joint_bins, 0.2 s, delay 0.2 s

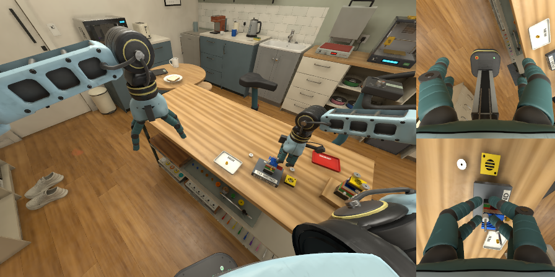R joints 16 108 -38 116 -83 64 64, 348 -453 114, 0 0 -100, -68 74 0, 9, tips 18 -12 131, 19 12 131, -19 13 131, -19 -14 131. L joints 110 14 -90 82 -71 97 -20, 457 -2 312, 0 0 -100, 0 -100 0, 112, tips 19 66 131, 19 -66 131, -19 -66 131, -19 66 131. Torso joints 704. Base. Camera 129 -31 605, 66 -25 -71, -35 -94 0

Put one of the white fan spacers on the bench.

133 134 130 130 135 133 125 0 128 132 126 128 122 125 128 122 125 128 135 126 128 128 128 128 128 128 128 255 128 128 128 128 128 128 128 128 128 128 128 128 128 128 128 128
